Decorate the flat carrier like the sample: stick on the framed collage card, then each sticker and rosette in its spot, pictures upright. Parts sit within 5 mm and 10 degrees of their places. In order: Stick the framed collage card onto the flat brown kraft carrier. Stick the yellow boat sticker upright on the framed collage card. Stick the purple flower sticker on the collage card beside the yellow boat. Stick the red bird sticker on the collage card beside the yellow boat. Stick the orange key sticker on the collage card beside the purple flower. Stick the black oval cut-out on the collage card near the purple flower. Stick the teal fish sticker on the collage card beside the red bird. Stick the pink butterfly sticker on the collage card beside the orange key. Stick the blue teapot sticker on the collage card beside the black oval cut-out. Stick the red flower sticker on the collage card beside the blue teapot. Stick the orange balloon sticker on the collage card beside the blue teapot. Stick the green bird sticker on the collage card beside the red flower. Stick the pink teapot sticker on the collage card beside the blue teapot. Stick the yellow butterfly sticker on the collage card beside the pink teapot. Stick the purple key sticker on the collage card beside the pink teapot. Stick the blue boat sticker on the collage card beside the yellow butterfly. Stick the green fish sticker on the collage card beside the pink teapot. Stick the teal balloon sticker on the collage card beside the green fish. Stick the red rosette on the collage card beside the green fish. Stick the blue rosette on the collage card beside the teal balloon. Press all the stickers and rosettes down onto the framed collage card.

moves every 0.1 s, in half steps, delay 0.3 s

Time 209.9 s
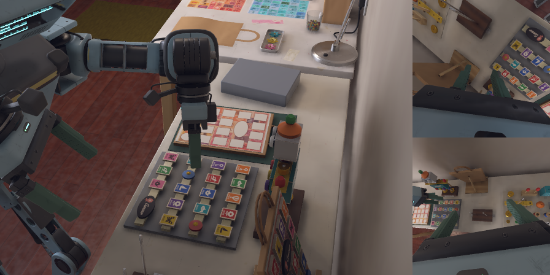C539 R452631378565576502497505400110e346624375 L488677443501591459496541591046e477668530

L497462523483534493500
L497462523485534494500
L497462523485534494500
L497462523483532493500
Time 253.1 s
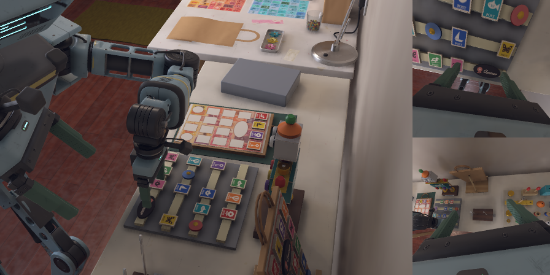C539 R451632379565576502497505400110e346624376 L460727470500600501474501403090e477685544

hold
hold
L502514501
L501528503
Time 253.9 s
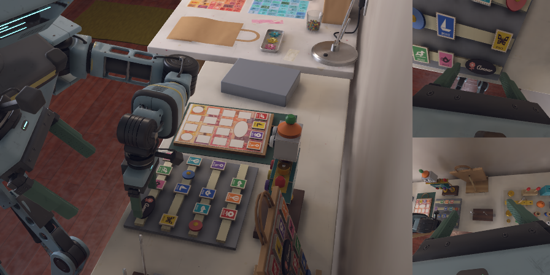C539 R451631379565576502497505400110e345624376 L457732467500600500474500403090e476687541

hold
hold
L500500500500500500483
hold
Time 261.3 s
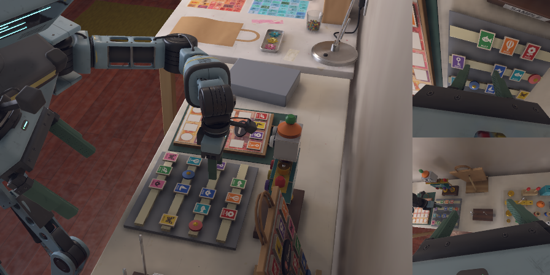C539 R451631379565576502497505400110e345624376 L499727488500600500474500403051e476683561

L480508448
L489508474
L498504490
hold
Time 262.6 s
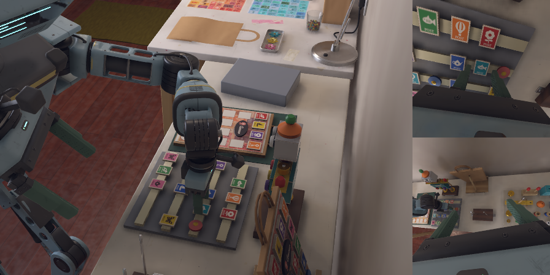C539 R451631379565576502497505400110e345624376 L491733465500600500474499404046e477686541

hold
L498500499500500500483
hold
L500500500
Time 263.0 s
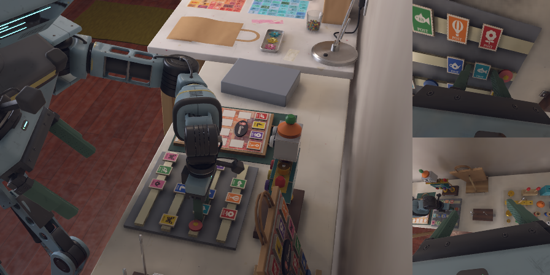C539 R451631379565576502497505400110e345624376 L491736465500600500474500404046e476687541

hold
hold
L500500500500500500494
hold
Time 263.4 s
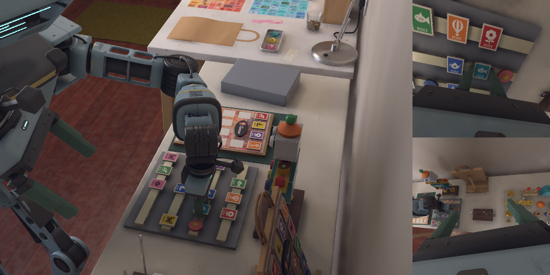C539 R451631379565576502497505400110e345624376 L491736465500600500474500404033e476687541

hold
L500490500
L501478503
L504466510
L508462523
L518472551
L528484579e503486571
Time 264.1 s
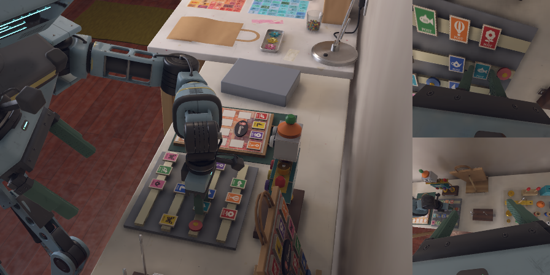C539 R451631379565576502497505400110e345624376 L491734465500600500474500404033e477686541

L533494594502498501500
L535496599
L534502601
L534500601500498500500
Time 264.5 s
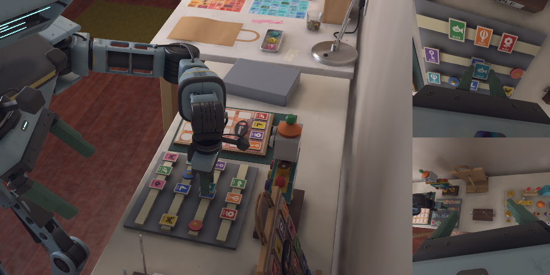C539 R451631379565576502497505400110e345624376 L496727479500600500474500404033e477684551

L535500603
L536500606e476490579
L536500602e474484572
L535498599500498500500
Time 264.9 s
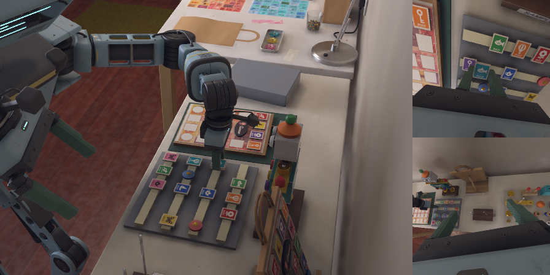C539 R451631379565576502497505400110e345624376 L503727501500600500475500403033e474683570

L533498598
L534500601502498501500
L535500599
L534500601
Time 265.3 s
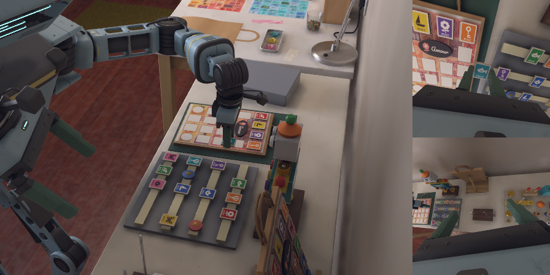C539 R451631379565576502497505400110e345624376 L510727523500600499476499403033e468680586

L535500599501498498500
L534500596
L530506588
L525512575
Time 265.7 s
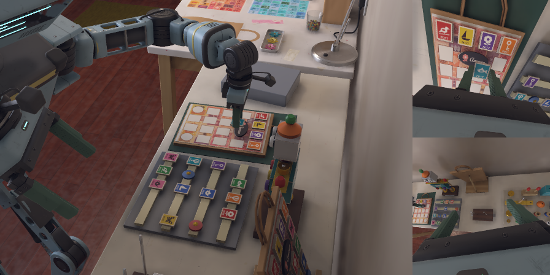C539 R451631379565576502497505400110e345624376 L518727546500600500477500403033e462679597

L517514548
L508512523
L501508507
hold
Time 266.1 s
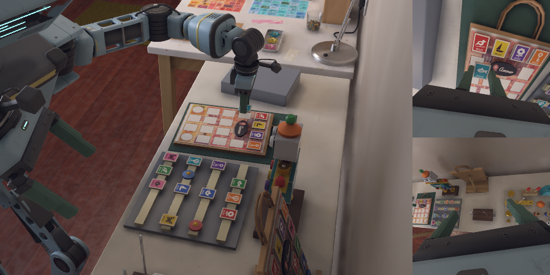C539 R451631379565576502497505400110e345624376 L524729564500600500477500403033e457678603

L501500498
hold
hold
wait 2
L500512500
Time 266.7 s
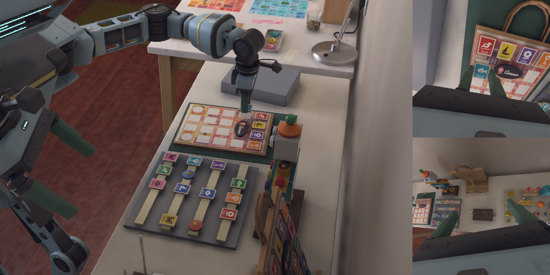C539 R451631379565576502497505400110e345624376 L524730565500600500477500403033e457678603

L500524500499500502500
L500530500
L499528502
L499518502
L499510502
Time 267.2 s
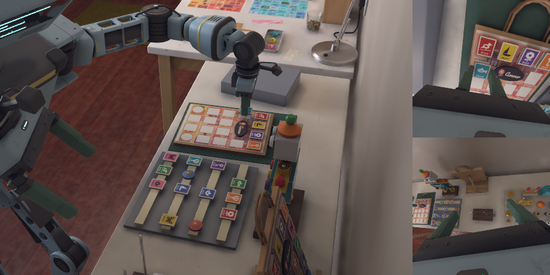C539 R451631379565576502497505400110e345624376 L524734565500600500477500403033e457679603

L500504500
hold
hold
L500502500500500500510
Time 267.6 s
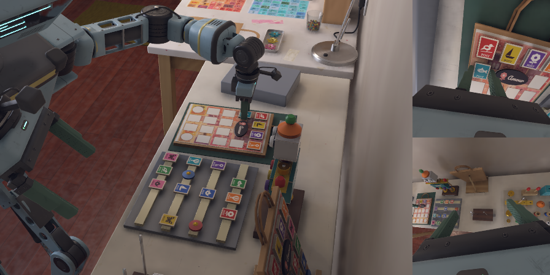C539 R451631379565576502497505400110e345624376 L524737565500600500477500403033e457680603

L500500500500500500504
hold
hold
hold
hold
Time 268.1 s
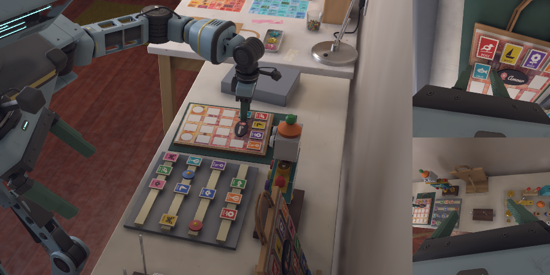C539 R451631379565576502497505400110e345624376 L524737565500600500477500403037e457680603

L500492500
L501482498
L497466497
L490458492e498484504
L473462476
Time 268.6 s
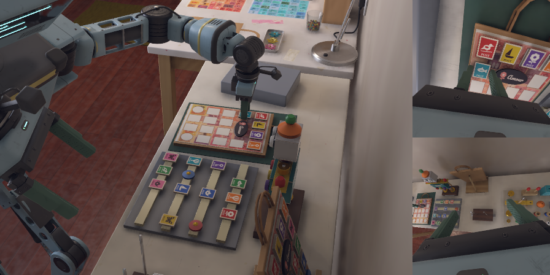C539 R451631379565576502497505400110e345624376 L524736565500600500477500403037e457679603

L454474459500500500503
L440488447
L431496437500502500504
L428500433
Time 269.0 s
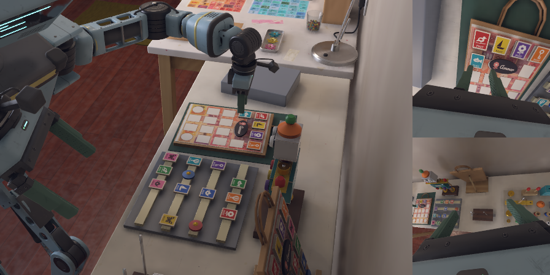C539 R451631379565576502497505400110e345624376 L520728561500600500477500403037e456677604

L428500433
L426500432499502502500
L426500434
L428500433e515500485
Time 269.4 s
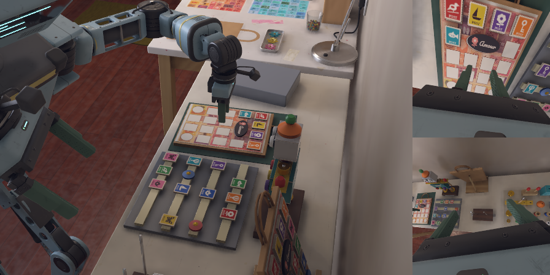C539 R451631379565576502497505400110e345624376 L505727547501600500476500403041e455677606

L428500433500502500504
L426498432
L423500431499502502500
L429504436
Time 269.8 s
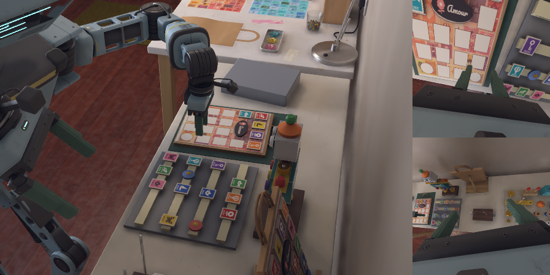C539 R451632379565576502497505400110e345624376 L489727533500600500475500403041e457677604

L442506448
L463506465
L480506481
hold
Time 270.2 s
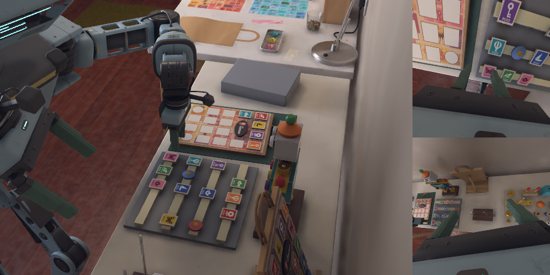C539 R451631379565576502497505400110e346624376 L475727520500600501474501403045e463680596

L498502499
hold
hold
L502514501
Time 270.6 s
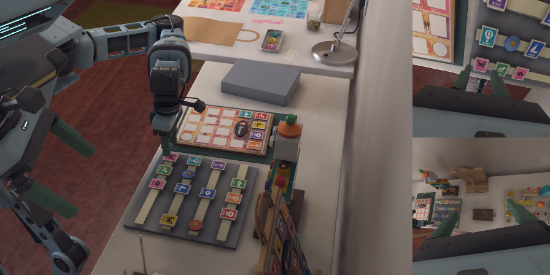C539 R451631379565576502497505400110e346624376 L469728514500600500474500403045e466681591

L502528501498502499500
L502532501
L500528500
L500522500
L500512500
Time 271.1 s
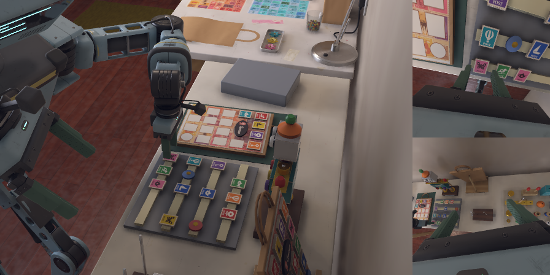C539 R451631379565576502497505400110e346624376 L469732514500600500474500404045e465682592

L500506500
hold
hold
L500500500500500500484
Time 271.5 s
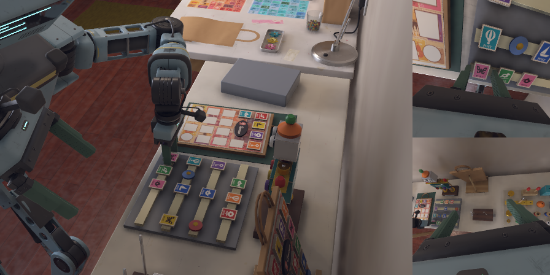C539 R451631379565576502497505400110e346624376 L470736515500600500473500404045e465684592

hold
hold
hold
hold
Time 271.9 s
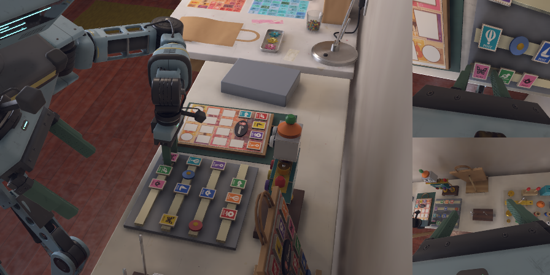C539 R451631379565576502497505400110e346624376 L470737515500600499473500404037e465684592

L500500500500500500494
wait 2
L500488500
L502478501
L512466503
L527462507e500478506
L553472518500498500500
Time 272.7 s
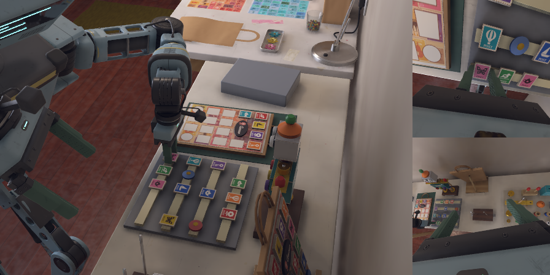C539 R451631379565576502497505400110e346624376 L470736515500600500473500404033e465684592

L580486527
L597496532502498501500
L604500532
L605500533501496498500
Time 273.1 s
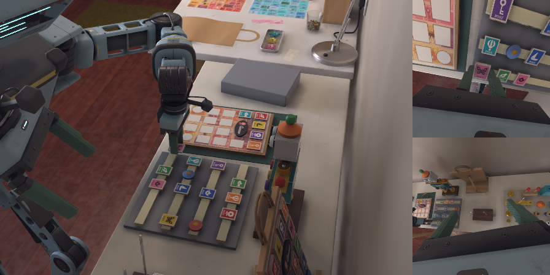C539 R451631379565576502497505400110e345624376 L476729517500600499474499403033e464680593

L605500533
L595504531
L581508525501498498500
L554510516
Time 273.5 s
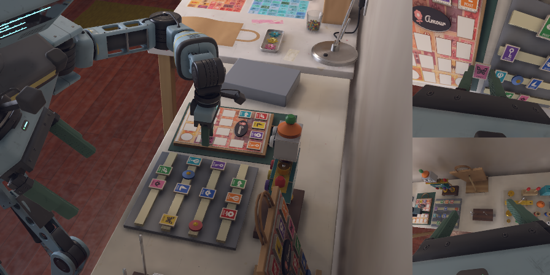C539 R451631379565576502497505400110e345624376 L498728524499600500476500403033e464680593

L529510508
L512508503
hold
hold
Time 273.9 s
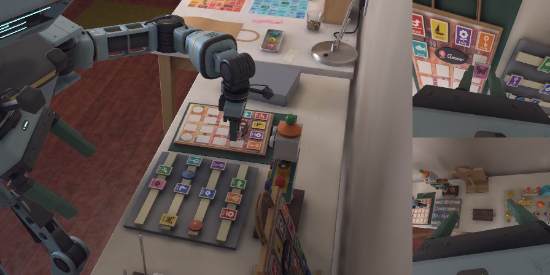C539 R451631379565576502497505400110e345624376 L515729530500600500478500403033e466681590

hold
L499512502
L497526501
L497530501
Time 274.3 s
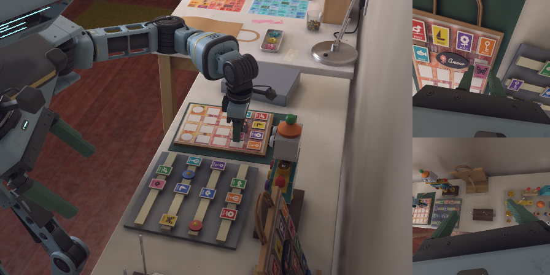C539 R451631379565576502497505400110e345624376 L517730530500600500477500403033e467681589

L500526500e499500502
L500518500
L500510500
L500506500
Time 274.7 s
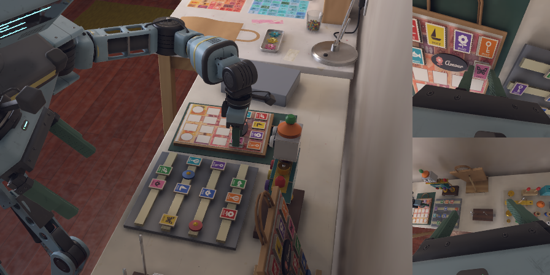C539 R451631379565576502497505400110e345624376 L516735530500600500477500403033e466682589

hold
L500502500
L500502500500500500510
L500500500500500500504
hold
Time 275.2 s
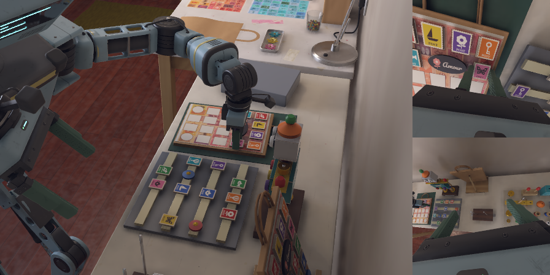C539 R451631379565576502497505400110e346624376 L516737530500600500478500403033e466682590

hold
hold
hold
hold
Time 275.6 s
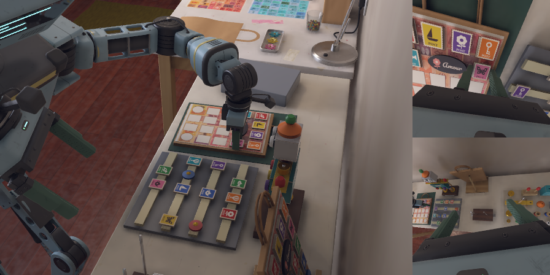C539 R451631379565576502497505400110e346624376 L516737530500600500478500403037e466682590

L500492500
L500480500
L498464495
L494456484
L484464461
L474478437500502500504
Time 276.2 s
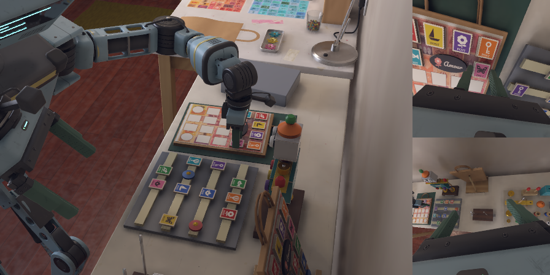C539 R451631379565576502497505400110e346624376 L516735530500600500477500403037e466682590

L467490419
L462496408500502500500e523502445
L461500406e523502440
L459500407499502502503e521506435
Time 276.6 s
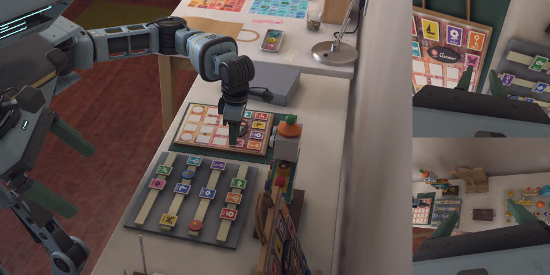C539 R451631379565576502497505400110e346624376 L513727522500600500477500403041e469681586

L459502407499502502500e518508430
L461500406e517502429
L463504413500502500500
L467504423
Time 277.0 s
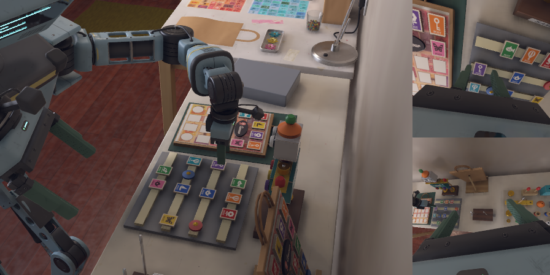C539 R451631379565576502497505400110e345624376 L504727502500600500476500403044e474682572

L477506447500502500500
L487508473
L494506489
L499502497
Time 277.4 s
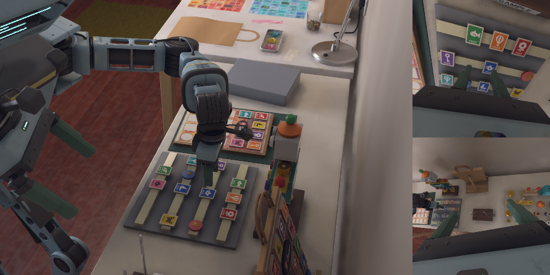C539 R451631379565576502497505400110e346624376 L496727482500600500474500403044e477683557

hold
hold
L500512500
L500526500
L500532500
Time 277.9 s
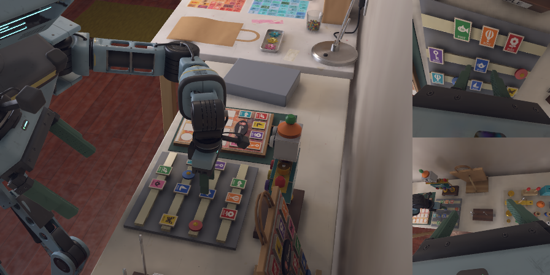C539 R451631379565576502497505400110e346624376 L495728479500600500474500403044e477684553

L501528498
L500520500
L500512500
hold
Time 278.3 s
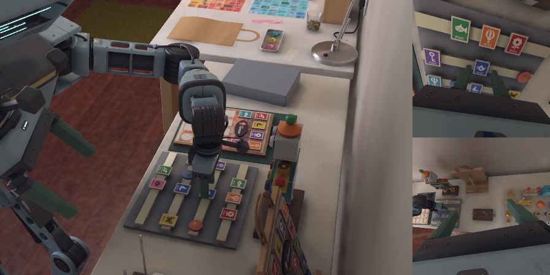C539 R451631379565576502497505400110e346624376 L495733479500600500474500404044e477686554

L500502500
L500500500498500499485
hold
hold
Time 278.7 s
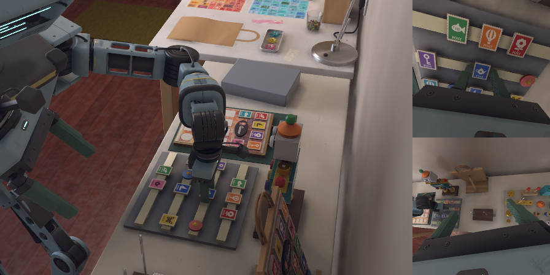C539 R451631379565576502497505400110e346624376 L495736479500600500474500404044e477687554

hold
hold
L500500500500500500494
hold
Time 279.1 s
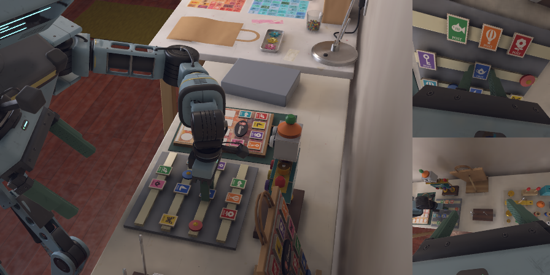C539 R451631379565576502497505400110e346624376 L495736479500600499474499404033e477687554

hold
L500490500
L501480503
L502468510
L505462524
L511468552
L515484578502498501500e492486566
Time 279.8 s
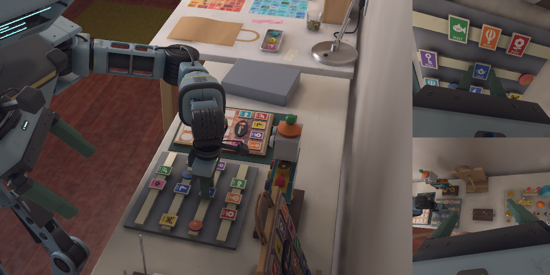C539 R451631379565576502497505400110e346624376 L495734479500600499474499404033e477686554

L518494592e486486581
L519498599
L521500602500498500500
L519500599
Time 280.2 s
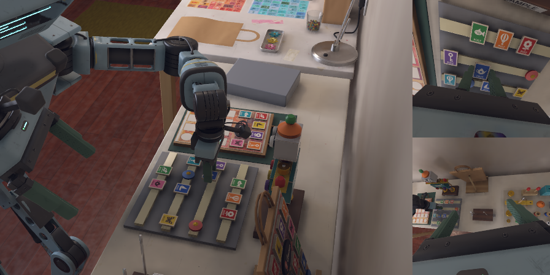C539 R451631379565576502497505400110e345624376 L497728490500600500474500403033e476683564

L519500599
L521500602502498501500
L520500604
L521498602
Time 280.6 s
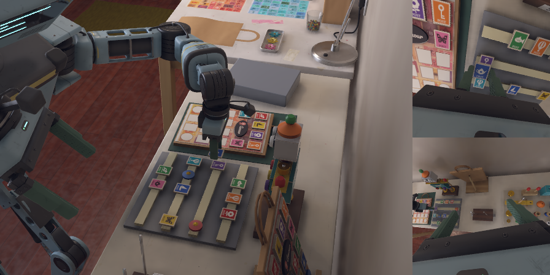C539 R451631379565576502497505400110e345624376 L501728511500600499475499403033e470682582

L521498602500498500500
L521500600
L518506592
L513512573
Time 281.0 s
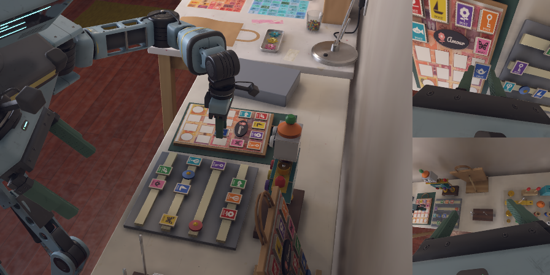C539 R451631379565576502497505400110e345624376 L505728531500600500476500403033e461679598

L509512545
L504512521
L501508507
L501504503500498500500
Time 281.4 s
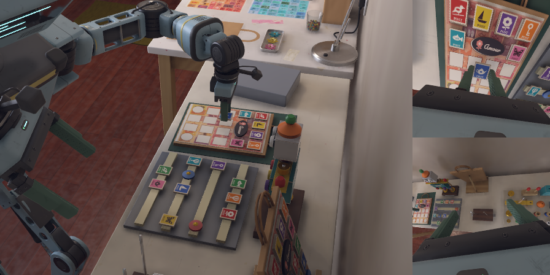C539 R451631379565576502497505400110e345624376 L509729554500600499477499403033e453677607

hold
L500500500
hold
hold
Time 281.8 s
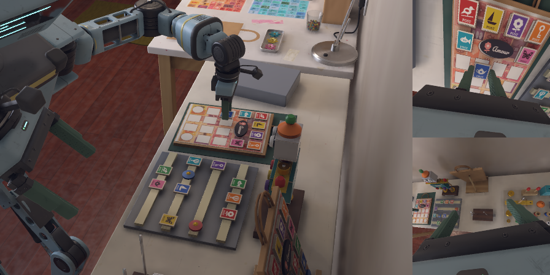C539 R451631379565576502497505400110e345624376 L510730556500600499477499403033e452676609

hold
L500512500
L500524500
L500528500500502500500
L500526500
L500518500
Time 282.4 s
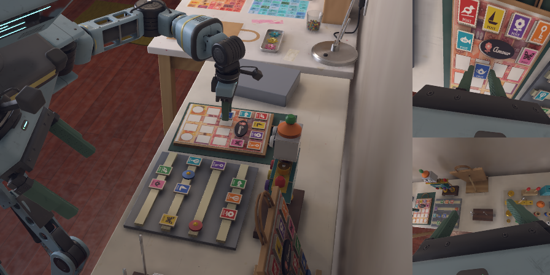C539 R451631379565576502497505400110e345624376 L510732557500600499478499402033e452677609

L500512500
hold
hold
hold
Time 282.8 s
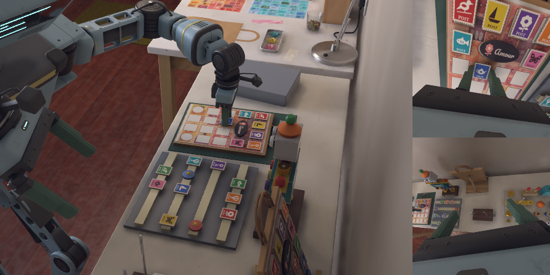C539 R451631379565576502497505400110e345624376 L510737556500600499477499403033e452678608

L500500500502500501510
L500500500502500501504
hold
hold
hold
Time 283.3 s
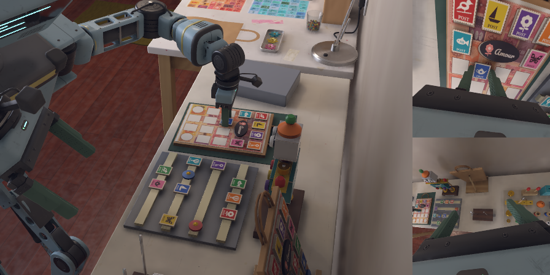C539 R451631379565576502497505400110e345624376 L510737557500600500477500403040e452678608

hold
L500490500
L501476498
L500462494
L499456482
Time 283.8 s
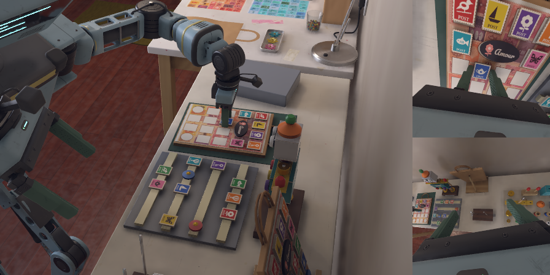C539 R451631379565576502497505400110e345624376 L510737556500600500477500403037e452678608

L499464456e518496482
L498476428500500500503e532500466
L499490404
L499498393500502500500
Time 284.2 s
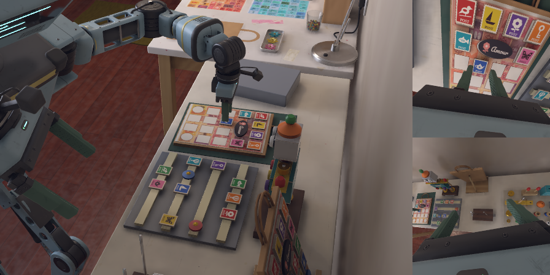C539 R451631379565576502497505400110e345624376 L510731556500600500477500403037e453677607

L498500391
L496502390
L495502392
L496500394e536502418
